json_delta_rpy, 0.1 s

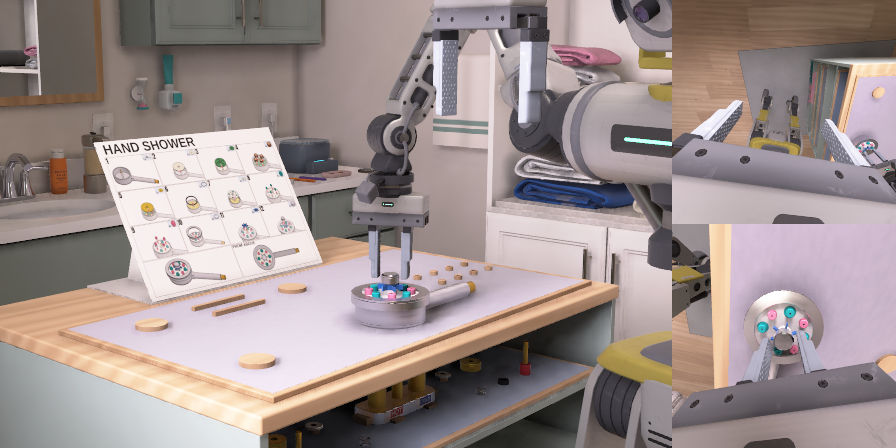R 144 -463 89, 0 0 -100, 67 -74 0, 35. L 401 44 377, 0 0 -100, 0 -100 0, 110. Base. Camera 1066 803 442, -54 -83 -18, -84 54 0

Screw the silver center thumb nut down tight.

{"right": {"position": {"x": 0.0, "y": -0.5, "z": -0.1}, "rotation": {"roll": 0.0, "pitch": 0.1, "yaw": 11.5}}}
